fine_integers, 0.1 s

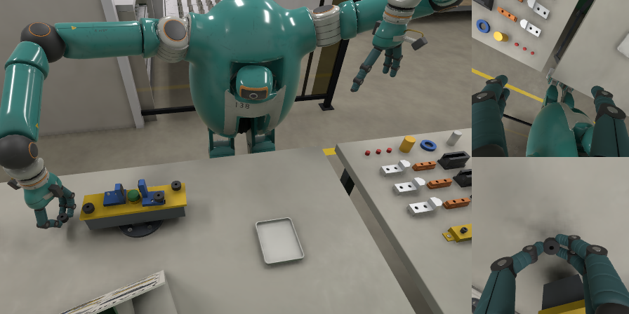R 403 -574 885, 0 0 -100, -93 36 0, 15, tips 0 -17 144, 12 16 146, -12 15 146. L 300 270 1152, 1 0 -100, 42 -91 1, 126, tips 0 75 145, 12 -74 147, -12 -74 147. Base. Camera 918 -227 1548, -70 15 -70, 19 98 2
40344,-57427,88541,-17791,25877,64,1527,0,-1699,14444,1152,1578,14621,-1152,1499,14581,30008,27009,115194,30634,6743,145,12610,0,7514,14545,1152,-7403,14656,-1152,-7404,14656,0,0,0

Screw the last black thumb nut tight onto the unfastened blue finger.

40332,-57427,89121,-17792,25886,81,27,0,540,13400,1151,-373,13819,-1151,-246,13885,29991,27028,115187,30634,6742,144,12610,0,7514,14545,1152,-7403,14656,-1151,-7404,14656,1,-10,0
